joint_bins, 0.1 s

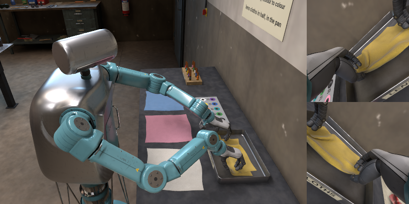R joints 55 9 -45 70 11 -67 41, 659 -96 31, 12 0 -99, 99 0 12, 25, tips 15 27 125, 21 67 126, 4 66 125. L joints 74 17 -81 67 31 -58 63, 664 96 30, 12 0 -99, -99 -1 -12, 25, tips 15 -27 124, 21 -66 125, 4 -67 125. Torso joints 314. Base. Camera 315 -850 846, 1 85 -52, 100 -2 -3

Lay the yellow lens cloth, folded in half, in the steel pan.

129 129 129 132 130 122 127 66 128 128 128 128 128 128 128 128 128 130 130 129 133 131 123 127 66 128 128 128 128 128 128 128 128 128 128 128 128 128
